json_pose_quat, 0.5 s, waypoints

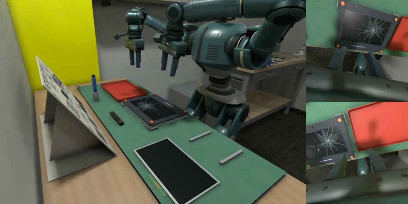R 431 -160 199, -1 0 -100, 0 -100 0, 53. L 409 87 219, 0 -18 -98, 1 -98 18, 52. Base. Camera 834 639 392, -49 -77 -41, -84 53 2
{"right": {"position": [0.431, -0.160, 0.199], "rotation": [0.000, 1.000, 0.000, -0.003], "gripper": 0.053}, "left": {"position": [0.409, 0.087, 0.219], "rotation": [0.088, 0.996, 0.004, -0.002], "gripper": 0.052}, "base": [0.000, 0.000, 0.000]}

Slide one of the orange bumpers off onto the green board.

{"right": {"position": [0.516, -0.112, 0.072], "rotation": [0.000, 1.000, 0.000, 0.003], "gripper": 0.030}, "left": {"position": [0.429, 0.021, 0.061], "rotation": [0.217, 0.976, 0.006, 0.002], "gripper": 0.000}}
